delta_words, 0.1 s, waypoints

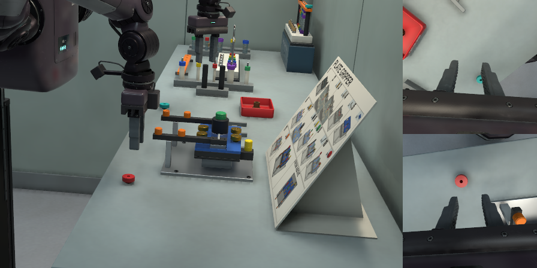R -113 432 1230, 1 100 1, 10 -1 100, 36. L 34 342 1727, 0 100 0, -83 0 -56, 36. Base. Camera 525, 2 32 95, 100 -6 0

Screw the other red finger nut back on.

R left 13 down 52 near 17 ccw 20 L right 0 tipaway 0 B501500500
